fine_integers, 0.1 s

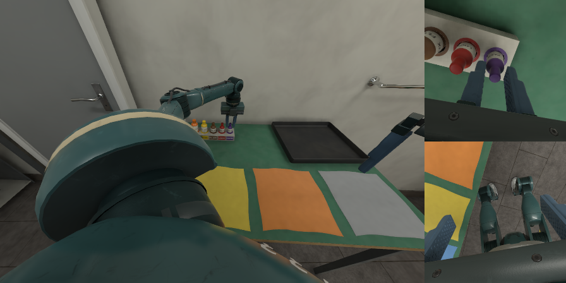R 352 15 349, 0 0 -100, 0 -100 0, 110. L 471 576 87, 0 0 -100, 87 -49 0, 25. Base. Head 60 41. Camera 71 73 520, 37 65 -66, 87 -50 0
35223,1507,34926,-31410,15,2,11000,47098,57563,8685,-27115,-15775,10,2485,0,0,0,10519,7197

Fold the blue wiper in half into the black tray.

35239,1520,34925,-31410,14,0,11000,47099,57564,9285,-27108,-15772,25,2485,6,-13,1,10498,7197
